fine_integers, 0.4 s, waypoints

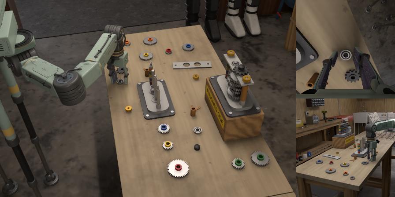R 609 7 19, 0 0 -100, -86 51 0, 46. Base. Camera 540 -1266 1054, 11 73 -68, 98 -19 -4
60950,721,1943,-15548,27279,-38,4593,0,0,0

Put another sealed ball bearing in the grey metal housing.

60953,725,1931,-15519,27296,-30,1991,-1,0,0
